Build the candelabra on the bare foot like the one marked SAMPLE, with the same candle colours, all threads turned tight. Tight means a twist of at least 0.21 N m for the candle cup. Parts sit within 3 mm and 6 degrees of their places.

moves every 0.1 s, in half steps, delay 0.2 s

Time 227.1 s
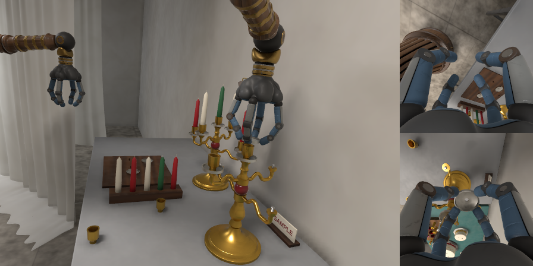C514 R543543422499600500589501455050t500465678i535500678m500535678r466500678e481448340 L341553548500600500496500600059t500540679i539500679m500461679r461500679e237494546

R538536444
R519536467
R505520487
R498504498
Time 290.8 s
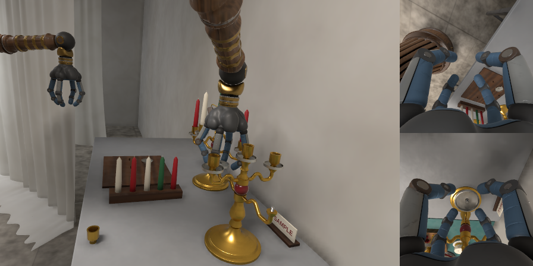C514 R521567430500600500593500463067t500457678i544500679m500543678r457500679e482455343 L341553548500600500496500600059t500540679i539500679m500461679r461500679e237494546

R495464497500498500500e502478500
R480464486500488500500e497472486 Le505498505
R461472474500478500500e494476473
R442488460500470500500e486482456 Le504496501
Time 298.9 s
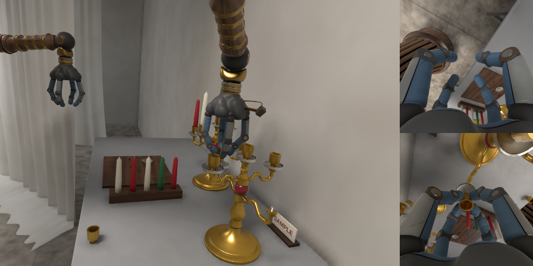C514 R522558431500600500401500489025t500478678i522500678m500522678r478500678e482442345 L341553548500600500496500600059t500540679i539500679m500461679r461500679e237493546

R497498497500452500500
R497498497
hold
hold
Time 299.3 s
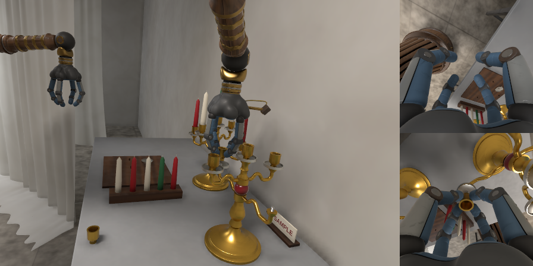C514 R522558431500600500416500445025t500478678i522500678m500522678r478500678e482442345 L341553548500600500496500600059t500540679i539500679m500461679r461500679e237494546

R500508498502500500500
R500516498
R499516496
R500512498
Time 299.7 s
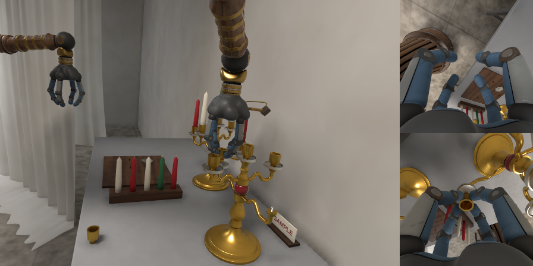C514 R522559431500600500416500445025t500478678i522500678m500522678r478500678e482443344 L341553548500600500496500600059t500540679i539500679m500461679r461500679e237494546

hold
hold
hold
R498500498500540502500e502498508
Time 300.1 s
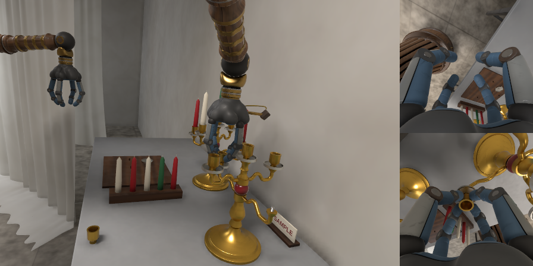C514 R522561431500600501416500445025t500478678i522500678m500522678r478500678e482445344 L341553548500600500496500600059t500540679i539500679m500461679r461500679e237494546

R498500498500580502500
R498500498500590500500e502498508
R498498498500590500500
R498500498500592500500e502500508
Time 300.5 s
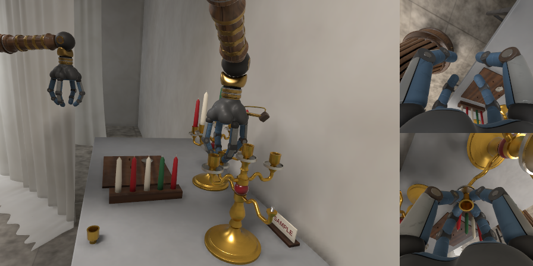C514 R522561431499600501402500481025t500478678i522499678m500522678r478500678e482445345 L341553548500600500496500600059t500540679i539500679m500461679r461500679e237493546

R500500498500592500500e502496510
R500498498500592502500
R498500498500592502500e503496512
R498500498498592502500
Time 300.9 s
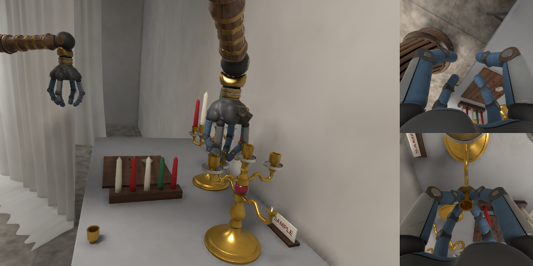C514 R522561431500600501413500550025t500478678i522499678m500522678r478500678e482443345 L341553548500600500496500600059t500540679i539500679m500461679r461500679e237493546

R498498498498592500500e504496516
R498500498500592500500
R498500498500592500500e503498512
R498498498500592502500e503496514
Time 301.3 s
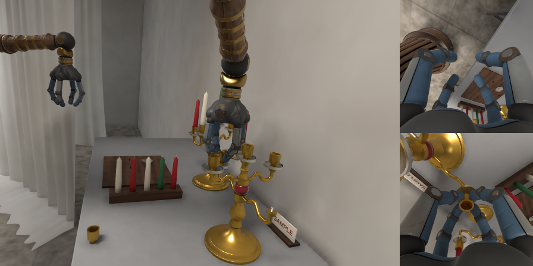C514 R522561431500600500467500594025t500478678i522499678m500522678r478500678e483442346 L341553548500600500496500600059t500540679i539500679m500461679r461500679e237493546

R498500498500592502500i487500494r514499493e503496514
R498500498500592500500
R498498498500592500500e503496514
R498500498500592502500
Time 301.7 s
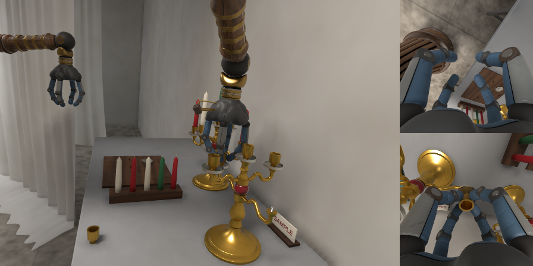C514 R522561430500600501537500593025t500478678i522500678m500522678r478500678e483440347 L341553548500600500496500600059t500540679i539500679m500461679r461500679e237493546

R498500498500592502500e500492510
R498500498500592500500
R498500498500590500500e504494516
R498500498500590500500
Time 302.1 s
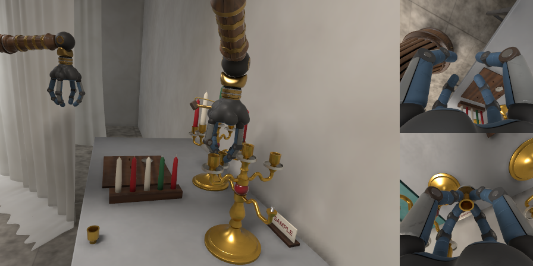C514 R522562430500600501589500546025t500478678i523500678m500522678r478500678e483438349 L341553548500600500496500600059t500540679i539500679m500461679r461500679e237494546

R498500498500592500500e501490512
R498500498500592502500
R498500500500592502500e502492516
R500500498500592500500
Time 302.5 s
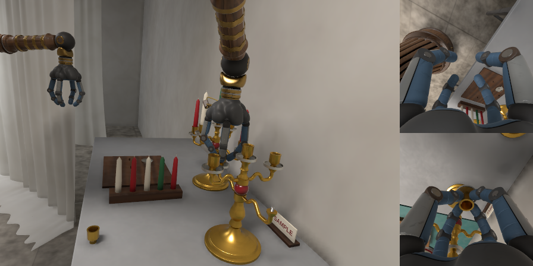C514 R522562430500600501597500477025t500478678i523500678m500522678r478500678e483435350 L341553548500600500496500600059t500540679i539500679m500461679r461500679e237493546

R500500498500592500500e502490518
R498500498500594500500
R498500498500594500500e500486518
R500500498500596500500
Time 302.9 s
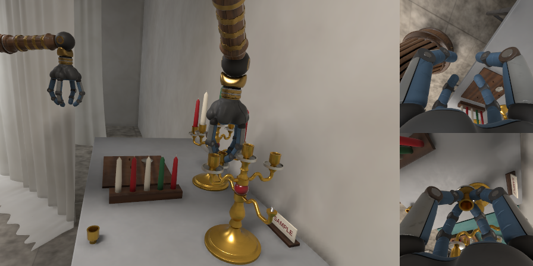C514 R522562430500600501558501419025t500478678i522499678m500522678r478500678e483432353 L341553548500600500496500600059t500540679i539500679m500461679r461500679e237493546

R500500498500596502500e501486520
R500500498500578502500
R500500498500538500500
hold
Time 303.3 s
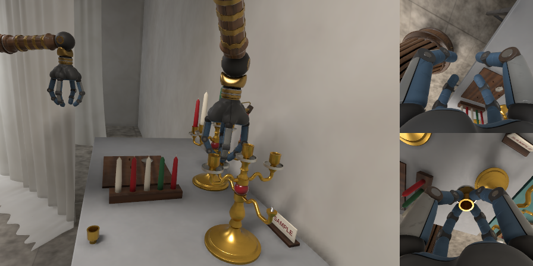C514 R522562430499600501490501400025t500478678i522500678m500522678r478500678e483428356 L341553548500600500496500600059t500540679i539500679m500461679r461500679e237494546

R500500498500500500500
hold
R500500498500498500500t500505498i493500497m500493497r508500497
R500500498500494500500t500501500i499500500m500499500r501500500
R500500498500486500500t500499500i501500500m500501500r499500500
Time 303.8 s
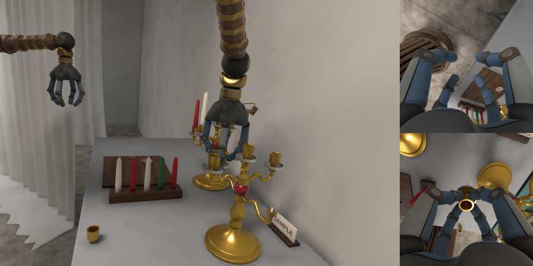C514 R522562430499600501480501402025t500478678i522500678m500522678r478500678e483427357 L341553548500600500496500600059t500540679i539500679m500461679r461500679e237493546

R498500498500476500500t500498500i502500500m500501500r499500500
R498500498500456498500t500498499i502500499m500502499r498500499e502530483
R498500498500426498500t500497499i502500499m500503499r497500499e504576454
R498498498502408500500t500497500i503500500m500504500r497500500e500608436
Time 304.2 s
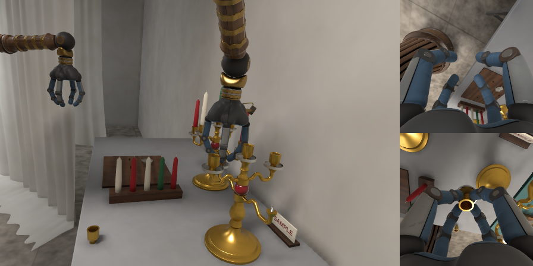C514 R522562430499600501490501401028t500476679i524500679m500524678r476500679e483428356 L341553548500600500496500600059t500540679i539500679m500461679r461500679e237493546

R501498496502406500500e496584454
R502500498500408498500i502500500r498500500
R498498502500408498500t500499500i502500500r498500500
R497498503500410500500r498500500e501510504
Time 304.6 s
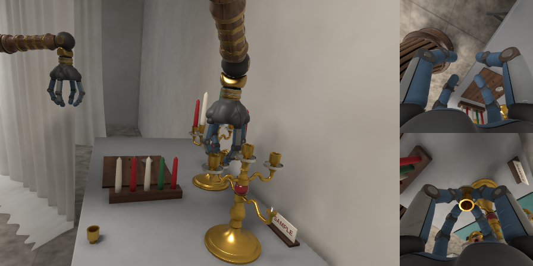C514 R522562430499600501551501414035t500473678i527500678m500527678r474500678e482444345 L341553547500600500496500600059t500540679i539500679m500461679r461500679e237493546

R498498498500410500500t500499501i501500501m500501501
R499498496502410500500t500499501e503506503
R499498496502410500500
R498498498500408498500m500501500e501504506
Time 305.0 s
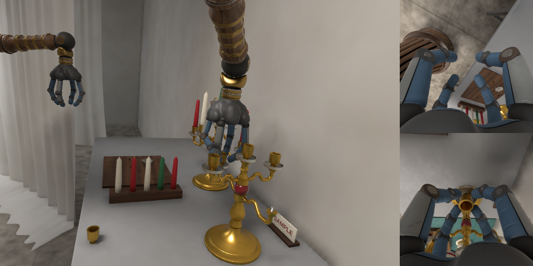C514 R522562431499600501595501468037t500472678i529500678m500528678r472500678e482447344 L341553548500600500496500600059t500540679i539500679m500461679r461500679e237493546

R498500500500408498500
R498498500500410500500e501504506
R498498498500410500500
R498498500502410498500e501502504
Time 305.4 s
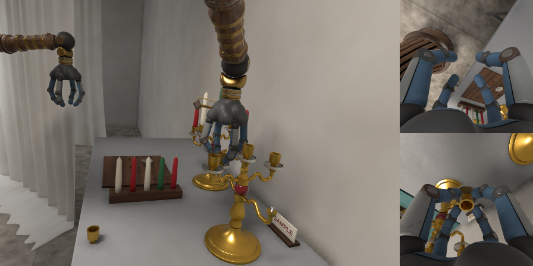C514 R522562430500600501593500537039t500471679i529500679m500529679r471500678e482448343 L341553548500600500496500600059t500540679i539500679m500461679r461500679e237493546

R498498498502410500500
R498498498500410500500e501506506
R498500498500410498500
R498498500500408498500e502504508
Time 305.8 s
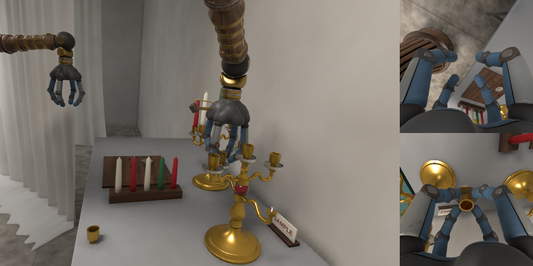C514 R522562430500600501547499588039t500471679i529500679m500529679r471500678e482448343 L341553548500600500496500600059t500540679i539500679m500461679r461500679e237493546

R498498500500408500500
R498498500500410500500e502506508
R498498498502410498500
R500496498502408498500e500502502
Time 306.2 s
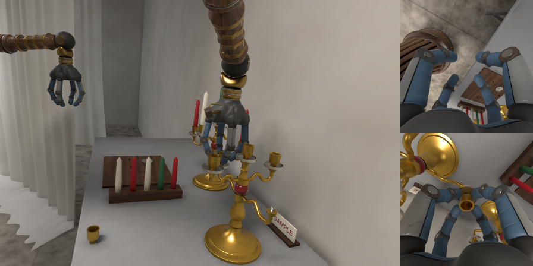C514 R522562431499600501478499598039t500471679i529500679m500529679r471500678e482449343 L341553548500600500496500600059t500540679i539500679m500461679r461500679e237493546

R497498497500410498500
R498498498500410498500e502500508
R498500498500408500500
R500498498500408500500e501506506
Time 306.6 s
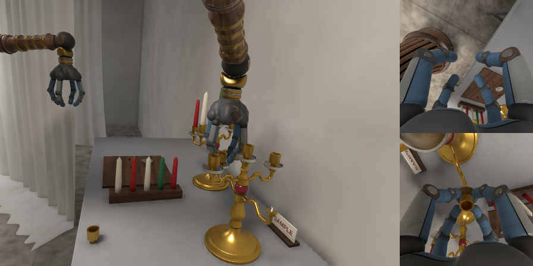C514 R522562430500600501420499560039t500471679i529500679m500529679r471500678e482449343 L341553548500600500496500600059t500540679i539500679m500461679r461500679e237494546

R498500498502410498500e501500504
R498498500502410498500
R498498498500410500500e502502508
R498498498500412500500
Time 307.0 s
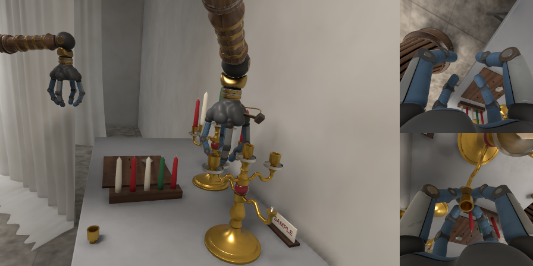C514 R522562430500600501400500494039t500471679i529500679m500529679r471500678e482449343 L341553548500600500496500600059t500540679i539500679m500461679r461500679e237494546

R500496498500440498500
hold
R498498498
hold
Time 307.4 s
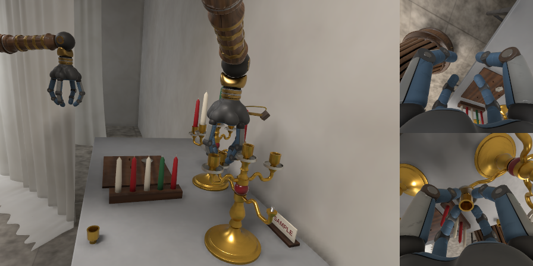C514 R522562430500600500421500438039t500471679i529500679m500529679r471500678e482450343 L341553548500600500496500600059t500540679i539500679m500461679r461500679e237493546

Rt500502500i498500500m500498500r501500500
Rt500505500i494500500m500495500r504500500
R498498500500504500500t500505500
R500498500500508500500t500506500i494500500m500495500r504500501
R500498498500514500500t500505500i494500500m500495500r504500501
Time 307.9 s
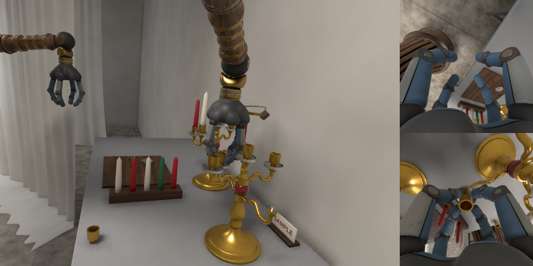C514 R522562430500600500422500437035t500473679i527500679m500528679r472500679e482450343 L341553548500600500496500600059t500540679i539500679m500461679r461500679e237493546

R498498498500540500500i494500500m500495500r505500500e501500506
R498498498500572500500t500502499i497500499m500498499r503500499
R498498500500588502500t500506497i492501495m500493496r508500496e501504506
R498500500500592502500t500510495i486501492m499487493r513499493e502500508
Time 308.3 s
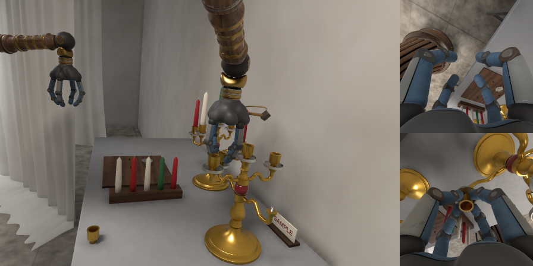C514 R522562430500600500413500452027t500478680i522499681m500524680r476500680e482449343 L341553548500600500496500600059t500540679i539500679m500461679r461500679e237493546

R498498500500592500500t500512493i483501490m499484491r516499491
R498496500500592500500t500511494r515499492e501498506
R498496500500594500500m499485492
R498496500500594500500t500510495e502498508
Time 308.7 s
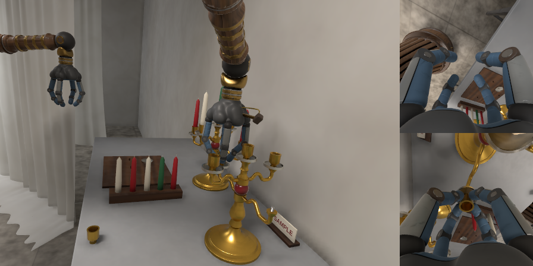C514 R522562430499600501402499519024t500479679i521499679m500523679r478500679e482450343 L341553548500600500496500600059t500540679i539500679m500461679r461500679e237494546

R500496500500592500500
R500496502500592500500e502500508
R500496502500592500500
R500496502500592500500e501502506
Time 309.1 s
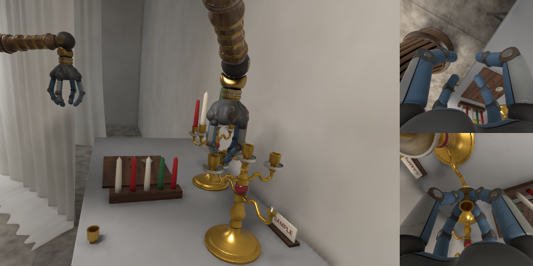C514 R522562430500600501439499579024t500479679i521499679m501523679r478501679e482449343 L341553548500600500496500600059t500540679i539500679m500461679r461500679e237493546

R500496502500592502500e502498508
R502496502500592502500i484502492m498485493r514498493
R502496502500592500500e502498508
R502496500500594500500
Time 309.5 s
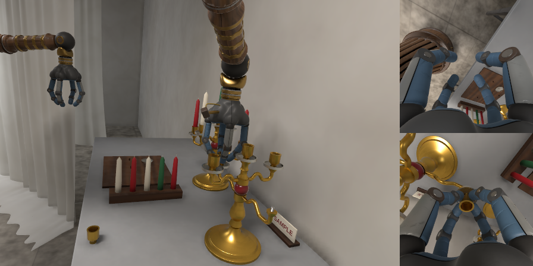C514 R522562430499600501505500600024t500479679i521499679m501523679r478500679e482448343 L341553548500600500496500600059t500540679i539500679m500461679r461500679e237494546

R502496500500594500500i483503491m498486493e501498506
R502496500500592500500
R502496500500592500500e501496504
R502496500502592500500
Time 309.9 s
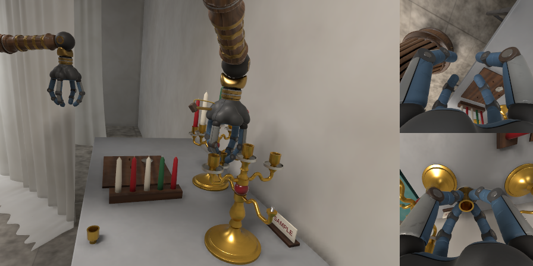C514 R522562431499600500570500572024t500478679i522499679m500522679r478500679e482448344 L341553548500600500496500600059t500540679i539500679m500461679r461500679e237493546

R502496500500592500500e503498503
R504496499500594500500
R504496499500594500500e504500507
R502494500500592500500
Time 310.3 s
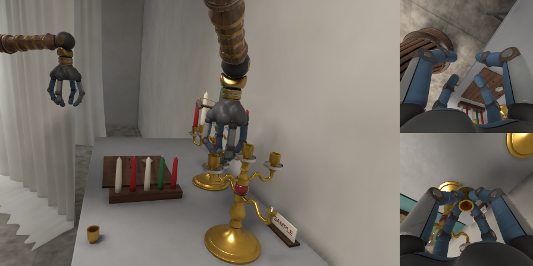C514 R522562431499600501600501509024t500478679i521499679m500522679r477499679e482447344 L341553548500600500496500600059t500540679i539500679m500461679r461500679e237493546

R502496500500592500500e502496510
R502496500500592500500
R502494498500592498500i485501492e502496508
R502494500500592498500
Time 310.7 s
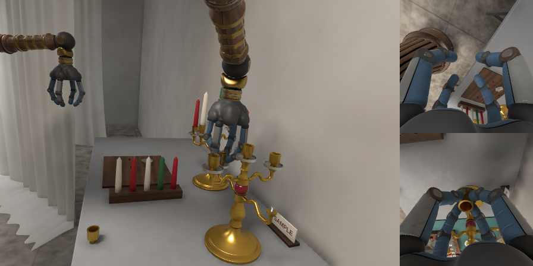C514 R522562431499600501581501441024t500479679i520500679m499522679r477499679e482446345 L341553548500600500496500600059t500540679i539500679m500461679r461500679e237493546

R502494500500592500500e502496510
R502494500500594500500
R502496500500586500500e502498510
R500494500502552500500
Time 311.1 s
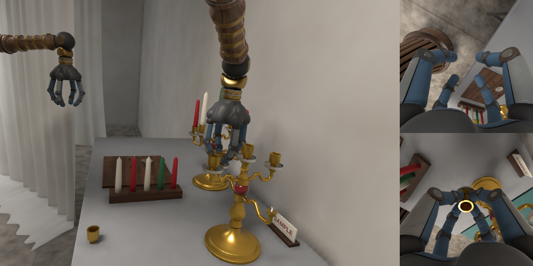C514 R522562431499600500522500403024t500479679i520500679m499522679r477499679e483445345 L341553548500600500496500600059t500540679i539500679m500461679r461500679e237494546

R500494500502518498500t500511494m502486492
hold
hold
R500494500500496500500t500508496i489500494m501489494r512499494
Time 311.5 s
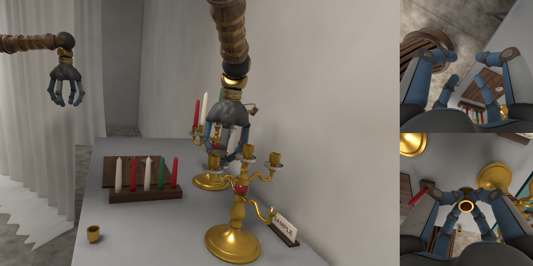C514 R522562431499600501480501402024t500479679i520500679m499523679r477499679e483445345 L341553548500600500496500600059t500540679i539500679m500461679r461500679e237494546

R500494500500490500500t500503499i496500498m500496498r504500498
R500494500500480500500t500499500i501500500m500501500r499500500
R500496500502468500500t500498500r499500500
R500496498502442498500t500498500i502499500m501501500r499500500e500502502
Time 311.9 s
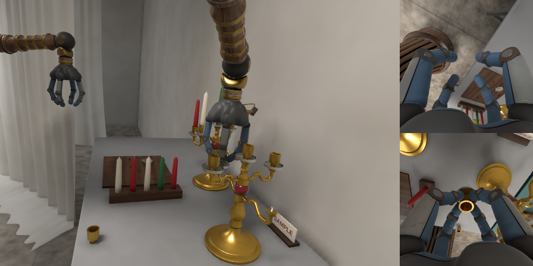C514 R522562431499600501483500401025t500479679i521501679m499524679r476500679e483445346 L341553548500600500496500600059t500540679i539500679m500461679r461500679e237494546

R498498498500418498500t500497500i502499500m501501500r499500500
R498498498500408500500t500494500i507500500m501505500r496501499e501508506
R498500498500406500500m501504500r495501499
R500498498502406498500i505500500r497501499e500506502
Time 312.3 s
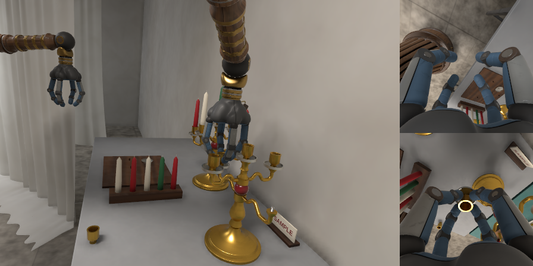C514 R523562431500600501526501403030t500476679i523500679m499526679r473499680e483445345 L341553548500600500496500600059t500540679i539500679m500461679r461500679e237493546

R498498498502406500500
R497496497500406500500r501500500e501508506
R497498497500406498500
R498498498500406498500e501506504
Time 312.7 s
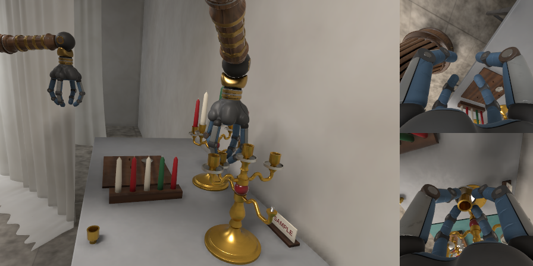C514 R523562431500600501584501445039t500471679i529500679m500529679r470500679e482447344 L341553548500600500496500600059t500540679i539500679m500461679r461500679e237493546

R498500498500406500500e502504508
R498498500500406500500
R498498498500406500500e501506504
R498498498502406500500
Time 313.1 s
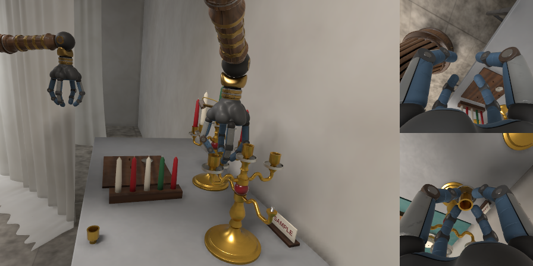C514 R522562431500600501599500515039t500471679i529500679m500529679r471500679e482447344 L341553548500600500496500600059t500540679i539500679m500461679r461500679e237493546

R498498498502406500500e501504504
R498498498500406498500
R498498500500406498500e502504508
R496500501500406500500
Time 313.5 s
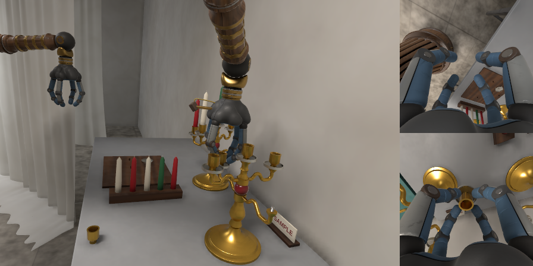C514 R522562431499600501563500577039t500471679i529500679m500529679r471500679e482448343 L341553548500600500496500600059t500540679i539500679m500461679r461500679e237493546

R498498498500406500500e501504506
R498498498502406498500
R498498498502406498500e500506502
R497498497500408498500
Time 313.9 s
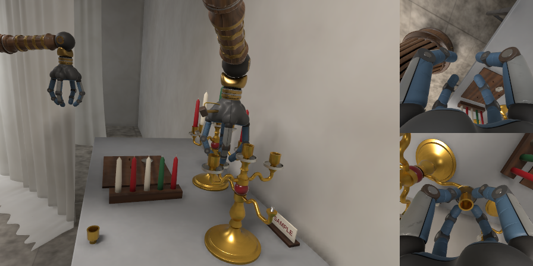C514 R522562431499600501495499600039t500471679i529500679m500529679r471500679e482449344 L341553548500600500496500600059t500540679i539500679m500461679r461500679e237494546

R498498498500406498500e501504506
R498498498500406500500e502498508
R498498498500406500500
R498498498500406498500e501504506
